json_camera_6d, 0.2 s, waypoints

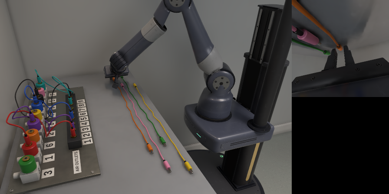R -165 -103 1187, -24 22 94, -95 15 -28, 21. Base. Camera 498, 0 -88 -48
{"arm": {"position": [-0.165, -0.103, 1.187], "rotation": [0.204, 0.964, -0.170, -0.948, 0.151, -0.281], "gripper": 0.021}, "base": [0.000, 0.000, 0.000]}

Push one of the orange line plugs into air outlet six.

{"arm": {"position": [-0.165, -0.102, 1.192], "rotation": [0.204, 0.964, -0.170, -0.948, 0.151, -0.282], "gripper": 0.000}, "base": [0.000, 0.000, 0.000]}
